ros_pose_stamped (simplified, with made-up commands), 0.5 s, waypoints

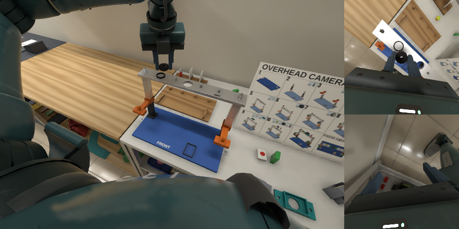R 137 -355 429, 0 -1 -100, -66 76 -1, 110. L 464 240 1094, 21 12 -97, 51 -86 0, 31. Base. Head 26 49. Camera 100 34 1328, 60 29 -75, 44 -90 0
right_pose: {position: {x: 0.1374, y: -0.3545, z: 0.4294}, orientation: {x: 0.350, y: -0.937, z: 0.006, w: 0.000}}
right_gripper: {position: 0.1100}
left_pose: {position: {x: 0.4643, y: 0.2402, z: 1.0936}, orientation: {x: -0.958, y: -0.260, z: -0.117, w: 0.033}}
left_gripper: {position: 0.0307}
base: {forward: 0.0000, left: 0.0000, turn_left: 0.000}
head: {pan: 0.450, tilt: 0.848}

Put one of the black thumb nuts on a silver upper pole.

right_pose: {position: {x: 0.1376, y: -0.3549, z: 0.4296}, orientation: {x: 0.349, y: -0.937, z: 0.006, w: 0.000}}
left_pose: {position: {x: 0.4720, y: 0.3061, z: 1.0885}, orientation: {x: -0.942, y: -0.309, z: -0.124, w: 0.039}}
left_gripper: {position: 0.0000}
